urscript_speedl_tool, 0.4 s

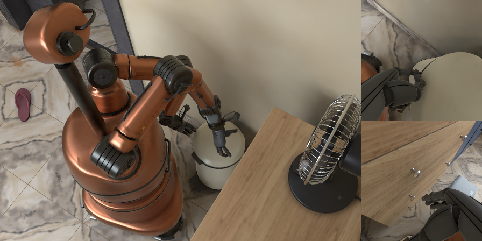R 78 1600 709, 56 82 15, -31 37 -88, 81, tips 12 -11 103, 17 89 104, 3 89 105, -11 90 102. L -70 1892 891, 80 45 -39, 26 -85 -46, 0, tips 27 -66 79, 24 -93 102, 4 -33 54, -8 -32 49. Camera 2291, -7 89 45, 100 8 0

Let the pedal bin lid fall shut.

speedl(in_tool([0.000, 0.000, 0.000, 0.00, 0.00, 0.00]), a=5) # right
rq_move(0) # right
set_thumb([0.000, 0.000, 0.000]) # right
set_index([0.000, 0.000, 0.000]) # right
set_middle([0.000, 0.000, 0.000]) # right
set_ring([0.000, 0.000, 0.000]) # right
speedl(in_tool([-0.009, -0.036, -0.007, 0.02, -0.01, -0.01]), a=5) # left
rq_move(255) # left
set_thumb([0.000, 0.000, 0.000]) # left
set_index([0.002, 0.003, 0.000]) # left
set_middle([0.000, 0.000, 0.000]) # left
set_ring([0.000, 0.000, 0.000]) # left
